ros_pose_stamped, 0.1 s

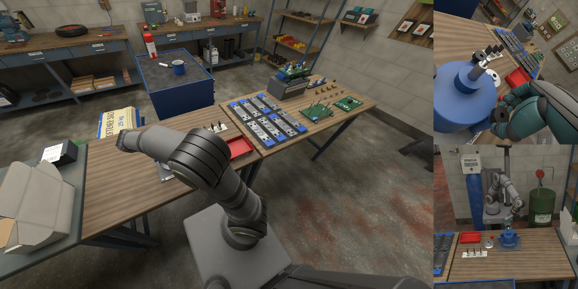R 417 134 131, 0 0 -100, 15 -99 0, 22, tips 12 22 105, 20 57 106, 5 57 105. Base. Camera 8 126 659, 56 -28 -78, -45 -89 0
pose: {position: {x: 0.4171, y: 0.1342, z: 0.1306}, orientation: {x: 0.997, y: 0.077, z: 0.001, w: 0.000}}
gripper: {position: 0.0225}
thumb: {thumb_x: 0.0121, thumb_y: 0.0217, thumb_z: 0.1046}
index: {index_x: 0.0202, index_y: 0.0569, index_z: 0.1055}
middle: {middle_x: 0.0049, middle_y: 0.0566, middle_z: 0.1051}
base: {forward: 0.0000, left: 0.0000, turn_left: 0.000}

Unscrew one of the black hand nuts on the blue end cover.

pose: {position: {x: 0.4182, y: 0.1344, z: 0.1314}, orientation: {x: 0.926, y: 0.377, z: 0.001, w: 0.000}}
gripper: {position: 0.0079}
thumb: {thumb_x: 0.0143, thumb_y: 0.0401, thumb_z: 0.0991}
index: {index_x: 0.0192, index_y: 0.0479, index_z: 0.1034}
middle: {middle_x: 0.0051, middle_y: 0.0489, middle_z: 0.1024}
base: {forward: 0.0000, left: -0.0001, turn_left: 0.000}
